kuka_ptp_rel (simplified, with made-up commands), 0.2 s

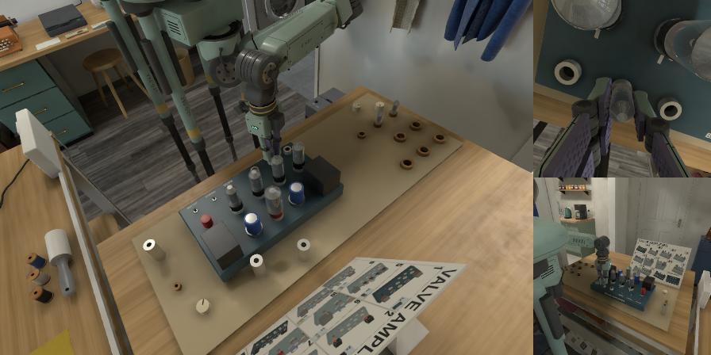R joints -51 109 72 136 64 88 80, 510 -117 104, 0 0 -100, 22 -98 0, 19. Torso joints 617. Base. Camera 925 -459 655, -50 38 -77, 71 70 -12

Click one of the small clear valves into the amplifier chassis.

PTP_REL {A1 0.29, A2 -0.23, A3 0.95, A4 0.16, A5 0.82, A6 -0.47, A7 -0.17}
GRIP(9.6)
